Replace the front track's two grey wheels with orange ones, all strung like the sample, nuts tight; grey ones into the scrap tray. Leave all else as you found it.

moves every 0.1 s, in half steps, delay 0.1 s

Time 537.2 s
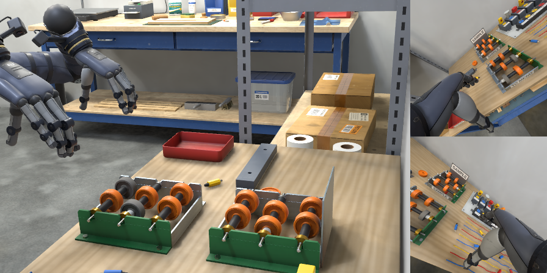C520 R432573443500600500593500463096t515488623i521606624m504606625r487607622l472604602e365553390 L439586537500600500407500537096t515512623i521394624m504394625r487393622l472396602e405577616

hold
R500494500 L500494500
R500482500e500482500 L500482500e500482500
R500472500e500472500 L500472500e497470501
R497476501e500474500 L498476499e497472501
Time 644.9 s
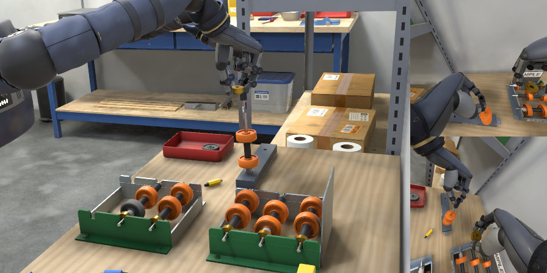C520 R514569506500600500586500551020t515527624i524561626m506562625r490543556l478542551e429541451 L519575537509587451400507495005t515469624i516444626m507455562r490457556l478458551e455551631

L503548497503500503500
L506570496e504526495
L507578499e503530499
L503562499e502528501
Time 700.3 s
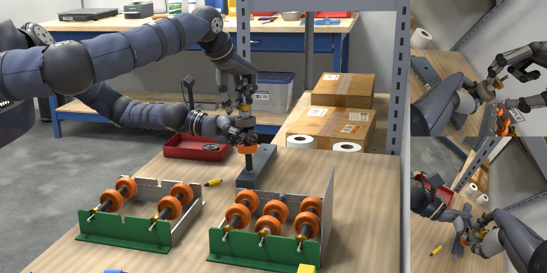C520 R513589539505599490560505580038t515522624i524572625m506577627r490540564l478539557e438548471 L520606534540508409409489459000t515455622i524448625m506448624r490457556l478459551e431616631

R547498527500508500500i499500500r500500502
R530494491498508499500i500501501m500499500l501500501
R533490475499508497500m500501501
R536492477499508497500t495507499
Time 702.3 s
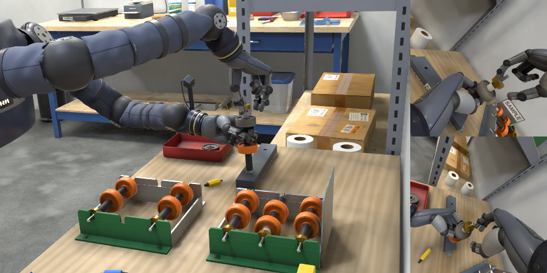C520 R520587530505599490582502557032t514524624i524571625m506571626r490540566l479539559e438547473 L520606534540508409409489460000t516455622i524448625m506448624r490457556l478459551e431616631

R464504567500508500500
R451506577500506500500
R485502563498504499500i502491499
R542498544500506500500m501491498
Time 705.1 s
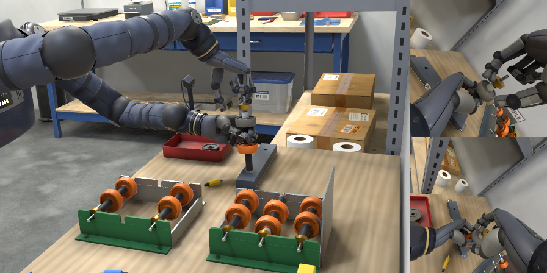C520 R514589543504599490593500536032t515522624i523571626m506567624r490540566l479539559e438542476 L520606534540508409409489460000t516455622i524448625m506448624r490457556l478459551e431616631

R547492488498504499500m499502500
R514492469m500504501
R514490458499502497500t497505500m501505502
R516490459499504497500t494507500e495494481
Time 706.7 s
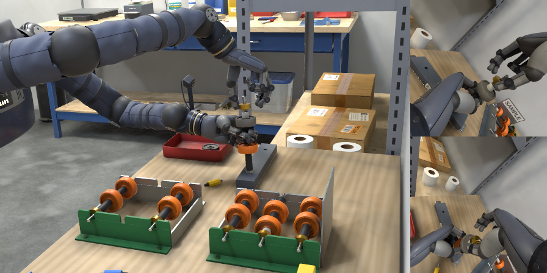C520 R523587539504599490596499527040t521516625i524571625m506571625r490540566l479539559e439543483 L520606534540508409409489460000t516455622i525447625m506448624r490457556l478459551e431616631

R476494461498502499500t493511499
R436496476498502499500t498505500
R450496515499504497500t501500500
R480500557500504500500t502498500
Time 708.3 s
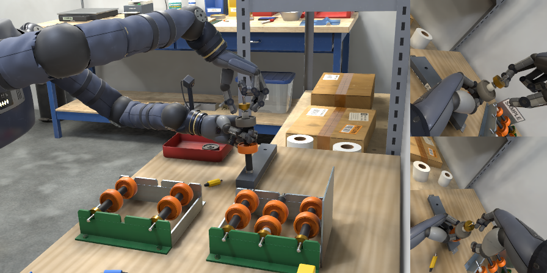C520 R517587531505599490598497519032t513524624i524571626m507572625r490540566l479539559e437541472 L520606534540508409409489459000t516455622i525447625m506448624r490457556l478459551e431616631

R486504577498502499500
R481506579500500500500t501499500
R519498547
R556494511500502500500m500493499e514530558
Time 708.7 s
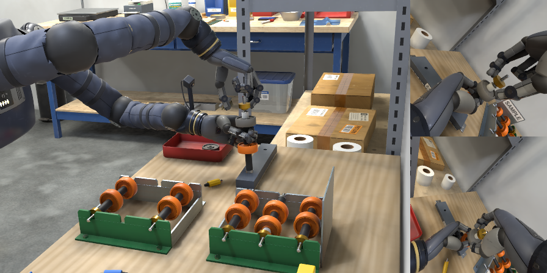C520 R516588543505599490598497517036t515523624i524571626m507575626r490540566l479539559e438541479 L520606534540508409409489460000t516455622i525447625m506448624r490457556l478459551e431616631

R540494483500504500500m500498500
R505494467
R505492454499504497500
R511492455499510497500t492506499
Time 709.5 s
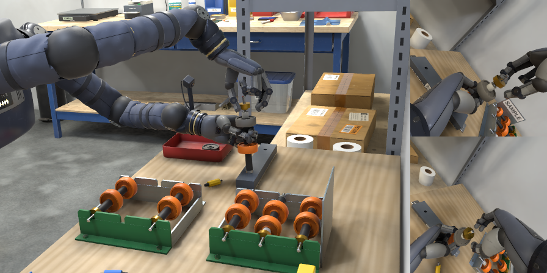C520 R520587533504599491599495490032t513524624i524571626m507571625r490540566l479539559e439543480 L520606534540508409409489460000t516455622i525447625m506448624r490457556l478459551e431616631

R496498533499532497500e506512555
hold
hold
hold
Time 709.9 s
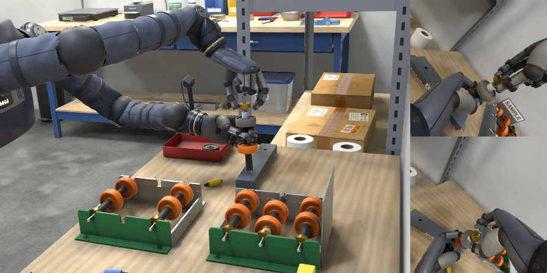C520 R520587537504599490595493470034t515522624i524571626m507571625r490540566l479539559e440544490 L520606534540508409409489460000t516455622i524447625m506448624r490457556l478459551e431616631

hold
hold
hold
R494496508
R493494510
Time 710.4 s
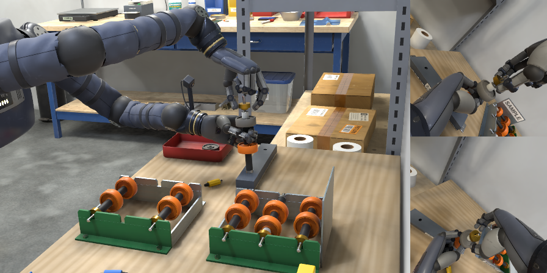C520 R520587537504599490595493471034t515522624i524571626m507571625r490540566l479539559e440544490 L520606534540508409409489460000t516455622i524447625m506448624r490457556l478459551e431616631

R492494514
hold
hold
hold
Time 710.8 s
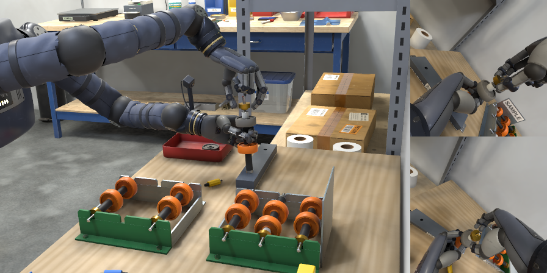C520 R519587538504599490595493471034t515522624i524571626m507571625r490540566l479539559e440544490 L520606534540508409409489460000t516455622i524447625m506448624r490457556l478459551e431616631

Rt500505500i500494500m500495500
hold
Ri500494500m500495500
Rt500504500i500494500m500495500
Rt500499500i500498500m500495500
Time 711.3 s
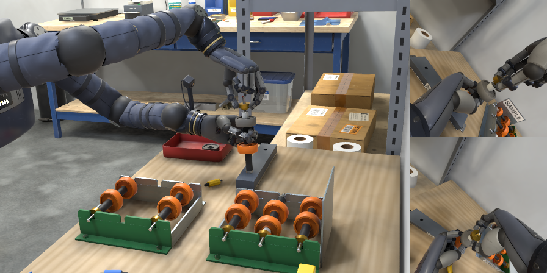C520 R519587538504599490595493471024t515526624i524565626m507566625r490540566l479539559e440544490 L520606534540508409409489460000t516455622i524447625m506448624r490457556l478459551e431616631

Rm500494500
Rt500501500i499496499m500499500
R494496508t501507499i499494498m499498498r500500499
Rt501511498i499492498m499496498r500500497l500500497
hold
R494496508498490499500r500500497
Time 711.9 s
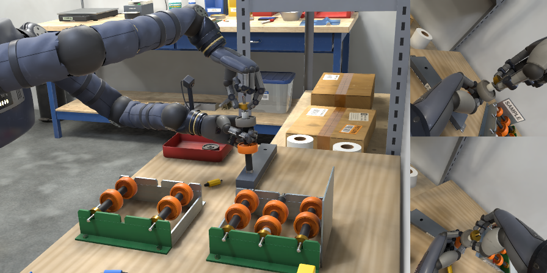C520 R519587538504599490595493471020t515527624i524564626m506562625r490540565l479539558e440544490 L520606534540508409409489460000t516455622i524447625m506448624r490457556l478459551e431616631

R493496510497466503500i499492498m500496498r500500497l501501498
R493498512498440505500r500500497l501501498
R493498512497416507500t501510497i498491497r500500497l500501498
R493496512496406509500t501510497m500495498r500500497l500500498e495516447
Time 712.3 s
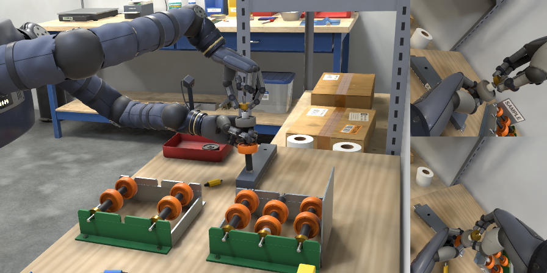C520 R519587538504599490600495495020t514528624i524564626m506562625r490540561l479540555e439545484 L520606534540508409409489460000t516455622i524447625m506448624r490457556l478459551e431616631

R493496510496408509500l500500498
R493496510496412509500i499490497r500501498l500501498
R493496510497418507500
R492494509498426505500
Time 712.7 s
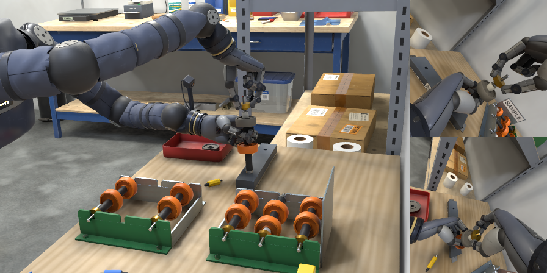C520 R519587539504599489580503560020t514528624i524564626m506562625r490540558l479541552e439550477 L520606534540508409409489460000t516455622i524447625m506448624r490457556l478459551e431616631

R492492509498448505500t502510498r499501499l500500499
R492488509498472504500e504490526
R492484509497488501500e499478513
R491482511498496499500r500502499
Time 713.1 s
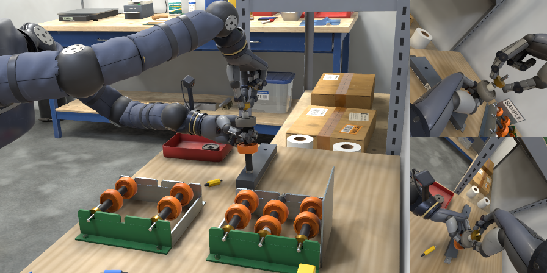C520 R519587539504599490551506586020t514528624i524563626m506562625r490541557l478541551e440552483 L520606534540508409409489460000t516455622i524447625m506448624r490457556l478459551e431616631

R492482509
R492484509
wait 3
R492484509t502506499i499496499m500497499
Rt500499500i499500500m500499500
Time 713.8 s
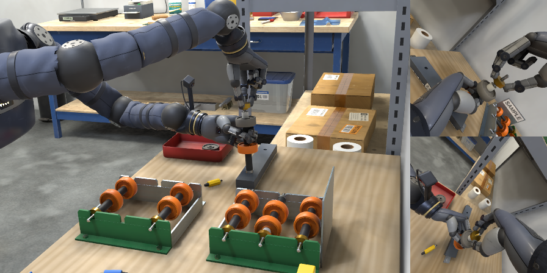C520 R519586539505599490549507587020t514528624i525563626m506562625r490543556l478541551e440550483 L520606534540508409409489460000t516455622i524447625m506448624r490457556l478459551e431616631

R492484509t500498500i500501500m500501500e498486499
Rt500497500i500503500m500503500
R495494507t500496500i501504500m500504500
Rt500495500i500508500m500508500r500499502l500499501
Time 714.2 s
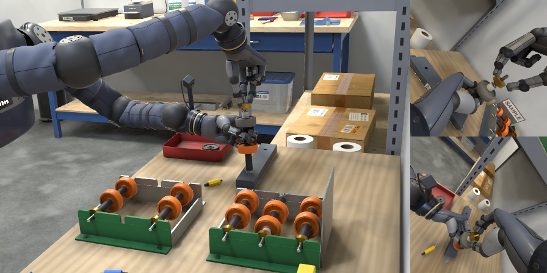C520 R519584539505599490549506587023t514526624i524564626m506564626r490543556l478541551e440548483 L520606534540508409409489460000t516455622i525447625m506448624r490457556l478459551e431616631

Rt501497500r500497503l501497503
R495498507500504500500t501499500i499503500r500498506l501498505
R495502507501520498500r500499504l500499503
R497506507500536496500l500500502
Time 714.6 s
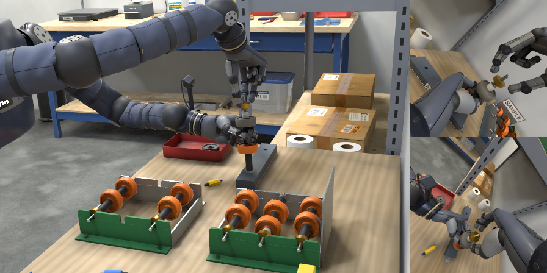C520 R519584539504599490550506586035t514522624i524572626m506572626r490540560l479539554e440548483 L520606534540508409409489460000t516455622i525447625m506448624r490457556l478459551e431616631

R497506507501544494500r500500502l500500502
R495506507502542495500l501500502
R495504507502526496500r500500502
Rr500500502l501500502
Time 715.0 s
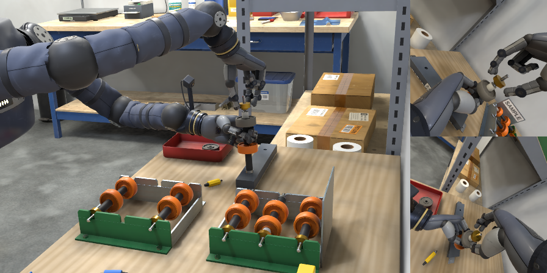C520 R519587539505599490573503568035t515522624i524571626m506572626r490540563l478539557e439547477 L520606534540508409409489460000t516455622i525447625m506448624r490457556l478459551e431616631

Rr500500502
Rr500500502
hold
hold
R508494491498504499500
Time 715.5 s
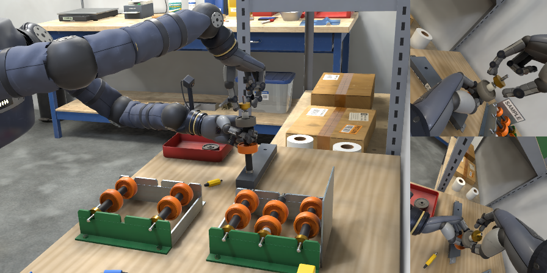C520 R519587539505599490576503565035t515522624i524571626m506572626r490540566l479539559e439547476 L520606534540508409409489460000t516455622i525447625m506448624r490457556l478459551e431616631

R516492474498508499500
R499492467500510500500
R477494473500510500500e489488456
R469498511499510497500
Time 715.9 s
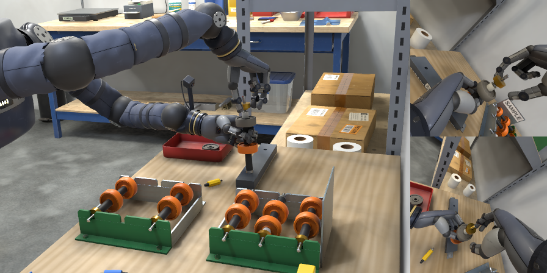C520 R520586532504599490580503560035t515522624i524572626m506572626r490540566l479539559e438547474 L520606534540508409409489460000t516455622i524447625m506448624r490457556l478459551e431616631

R469502552499510497500i500499499
R455504572500510500500i501497499
R449506572499508502500i501492499
R499502552498508499500i500495499m501493498
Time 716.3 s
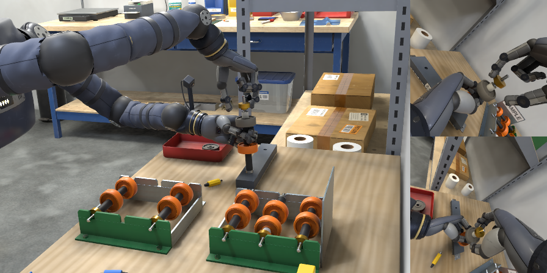C520 R514587540505599490585501553039t515522624i524573625m506579627r490540566l479539559e438544472 L520606534540508408409489460000t516455622i524447625m506448624r490457556l478459551e431616631

R555496533499510497500i500499500m501494498
R550496506500510500500i500501500m501499499
R520494480500508500500
R516490463499510497500t499501500m500501501e495492487
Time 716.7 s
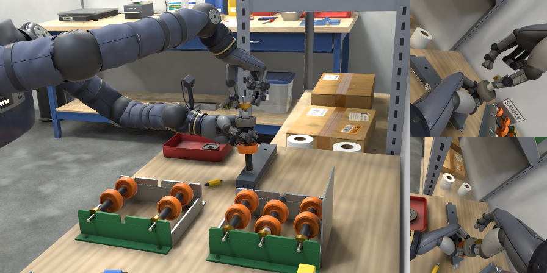C520 R521588543504599490588502547036t517520625i524571625m507571625r490540566l479539559e439545483 L520606534539508408409489460000t516455622i525447625m506448624r490457556l478459551e431616631

R519490460500510496500t496504499
R486492463499510497500t497508499
R442496468498510499500
R446496503499510497500t500501500
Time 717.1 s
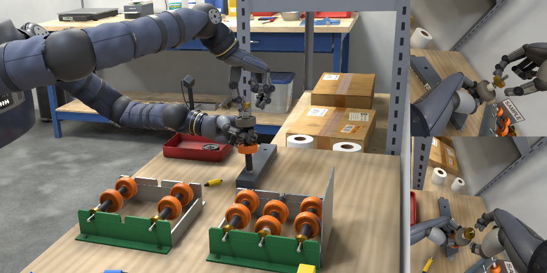C520 R521587533504599489592500540034t514523624i524571625m507572626r490540566l479539559e438543476 L520606534539508408409489460000t516455622i524447625m506448624r490457556l478459551e431616631

R472500549501510498500
R472506579500508500500t501499500i501497500
R468506578497508501500i501491499
R510500548500510500500m500493498
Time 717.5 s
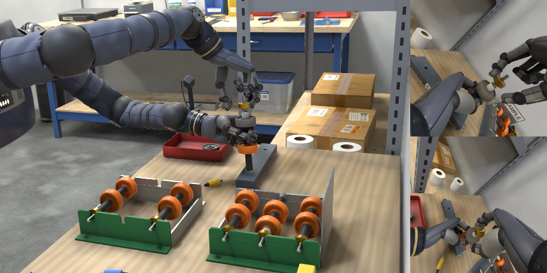C520 R514587541505599490595499533038t515523624i524573625m507578627r490540566l479539559e437541474 L520606534539508408409489460000t516455622i525447625m506448624r490457556l478459551e431616631

R560494518501510498500i500499500m499495498
R549494493500510500500m500499499e505518533
R511494474498510499500i500501500e499508487
R504490460499510497500m500501501
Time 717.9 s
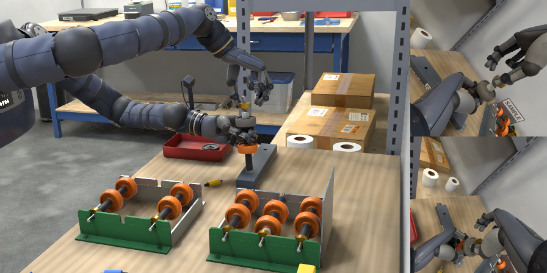C520 R522587543503599490597499525035t518521624i524571625m506571625r490540566l479539559e439544485 L520606534539508408409489460000t516455622i525447625m506448624r490457556l478459551e431616631

R511490459500514496500t495502500
R491494476500532496500t495507499
R461498500501552494500t498506500
R465498524501562492500t500502500
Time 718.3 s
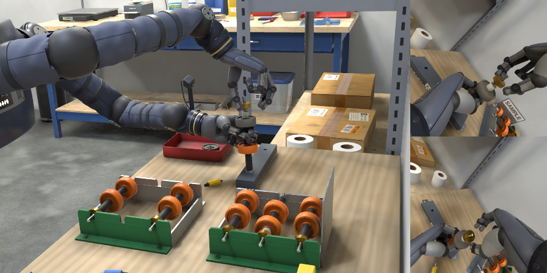C520 R522587534504599490600497505035t514522624i524571625m506572626r490540566l479539559e439543480 L520606534540508409409489460000t516455622i525447625m506448624r490457556l478459551e431616631

R485498539501560494500t501500500e507510573
R496500533499538497500
Rt501499500
hold
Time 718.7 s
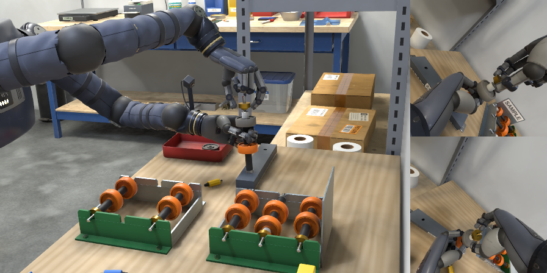C520 R519587539504599490595493471034t514523624i524571625m506572626r490540566l479539559e439543490 L520606534539508408409489460000t516455622i524447625m506448624r490457556l478459551e431616631

hold
hold
R495496511
hold
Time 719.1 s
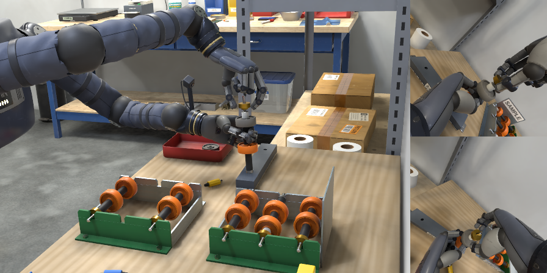C520 R519587539504599490595493471034t515523624i524571625m506572626r490540566l479539559e439543490 L520606534540508409409489460000t516455622i525447625m506448624r490457556l478459551e431616631

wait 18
Rt500501500i500499500m500498500
Rt500505500i500496500m500495500
Rm500495500
Rt500504500i500496500m500494500
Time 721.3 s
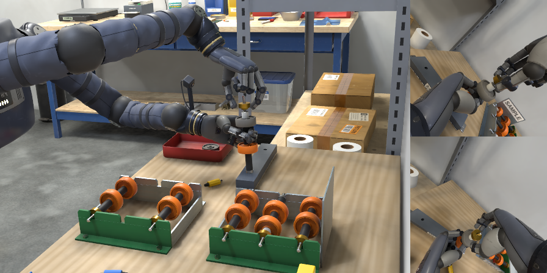C520 R519587539504599490595493471030t515524624i524570625m506570626r490540566l479539559e439543490 L520606534540508409409489460000t516455622i525447625m506448624r490457556l478459551e431616631

Rt500504500i500496500m500494500
Rt500504500i500496500m500499499
Rt500499500i500501500m500498499
Rt500504499i499499500m500496499
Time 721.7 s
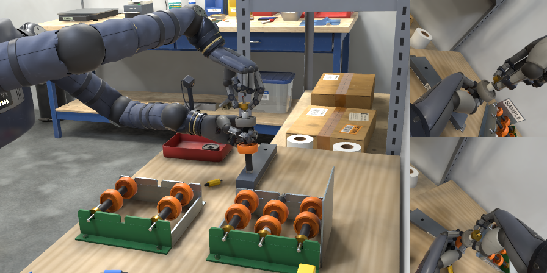C520 R519587539504599490595493471022t515528625i524566625m506565626r490540566l479539559e439543490 L520606534540508409409489460000t516455622i525447625m506448624r490457556l478459551e431616631

Rt501508498i499497499m500494498r500500497l500500498
R495496507499482502500t501506498i500497499m500495498
R498496505498454504500t501507498i500497499m500495498r500500497l501500497
R498496505497430507500m500494498r500500497
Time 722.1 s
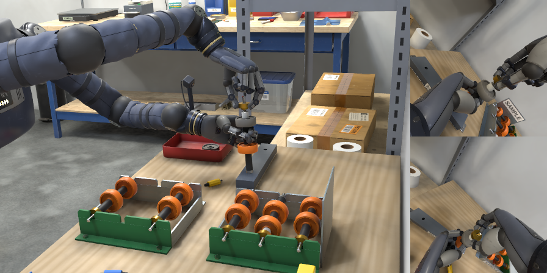C520 R519587539504599490597494476021t515529624i524566625m506565626r490540564l479539558e439543489 L520606534540508409409489460000t516455622i525447625m506448624r490457556l478459551e431616631

R495494507496412509500m500495499r500500497l501501497
R495494507496406509500t500509498i499497499r500500497e495518452
R495496507497410507500t500510498i499496499m500494498r500500497l500500498
R497494507497416507500t500511497i499495499m500493497l500500498
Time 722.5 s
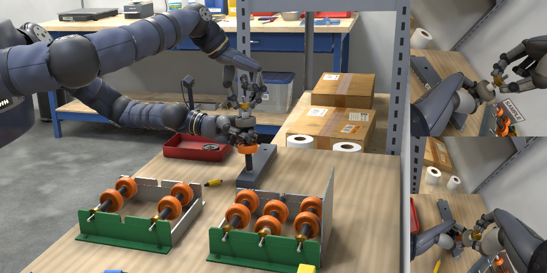C520 R519587539503599490593501538021t515529624i524565625m506564626r490540560l479540554e439547477 L520606534540508409409489460000t516455622i525447625m506448624r490457556l478459551e431616631

R497494507495422507500r500501498
R496494509496436505500l500501499
R494492508497458503500r499501498l500501499e504496530
R494488508497478501500e497486516
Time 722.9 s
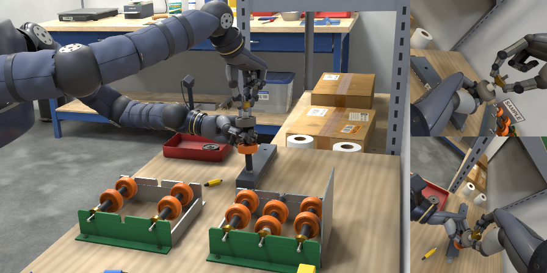C520 R519586539504599490557506582020t515529624i523565625m506564625r491541558l479540552e440552481 L520606534540508409409489460000t516455622i525447625m506448624r490457556l478459551e431616631

R494486508t500509498i500497499m500495498r500501499l500501499e499486508
R494488508t500507498r500502499e497492501
Re500494500
hold
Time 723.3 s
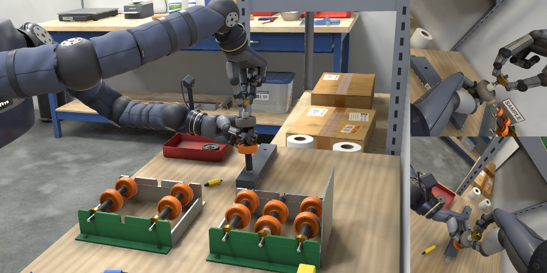C520 R519585539504599490549507587021t515529624i524565625m507564625r490542556l478541551e440549484 L520606534540508409409489460000t516455622i525447625m506448624r490457556l478459551e431616631

Ri499498500
hold
hold
hold
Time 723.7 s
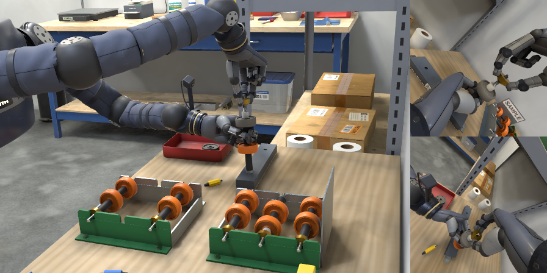C520 R519585539504599490549507587021t515529624i524565625m507564625r490543556l478541551e440549484 L520606534540508409409489460000t516455622i525447625m506448624r490457556l478459551e431616631

hold
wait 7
R495474511 L491508525t503476487i495515494m499512493
R493450510e493464510 L493508521t501494498i499504499m500503499
R489444506501504498500e495460498 L494508519t500501500i501500500m500499500
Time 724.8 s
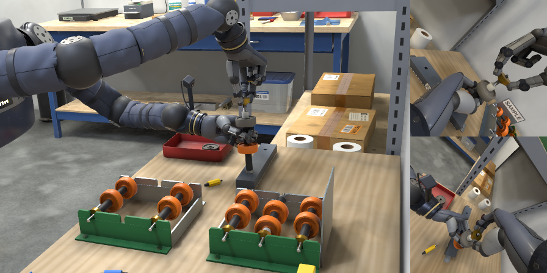C520 R519583539504599490549507587021t515529624i523565625m507564625r490543556l478541551e440548484 L520606534540508409409489460000t516455622i523447625m506448624r490457556l478459551e431616631

R487456494503512499500 L495510515t500502499i501499499m500499499
R483496469502526501500 L497508512t500502499i500499499m500499498
R477538442504540500500 Lt500504500i500496499m500498498r500500501l500500501
R469564432504548500500t501509498i500497499m499495499 L491504525t500515501i501487499m500489498r500501502l500501504
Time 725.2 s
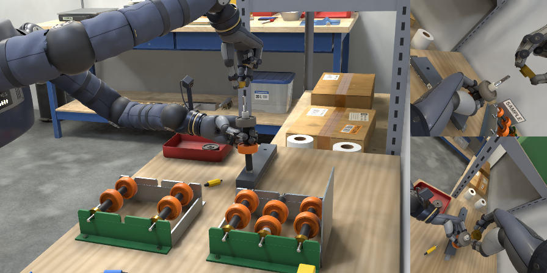C520 R516575537504599490558506581021t515529624i523565625m507564625r490543556l478541551e438542478 L520606535540508409410489459003t516460623i525442626m506442626r490457556l478459551e431617630

R462572433506552501500t501510498i500496499 L482498542t499524501i501480499m500482498r500502506l500501503
R458576447506552501500t501511497m500494498 L482488551514506502500t499523500i499487500m500484498r500501504l501502505
R457580459506550501500i499495499 L492480549533514504500t500509500i498495500m500493500l501500503
R466588474506552501500 L502476540545518507500t500499500m500501501r500500502l500499503
